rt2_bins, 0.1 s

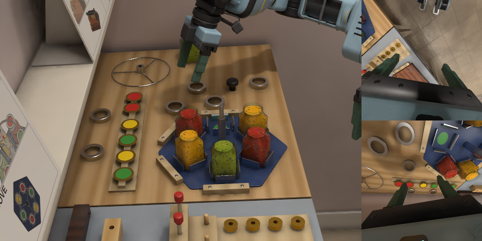R 349 -612 139, 36 -12 -93, 31 95 0, 76. L 431 -32 252, 0 0 -100, 0 100 0, 110. Base. Camera 1119 285 805, -52 -64 -57, -74 66 -6

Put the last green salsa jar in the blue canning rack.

0 114 114 129 129 130 99 79 128 128 128 128 128 128 0 128 128 128
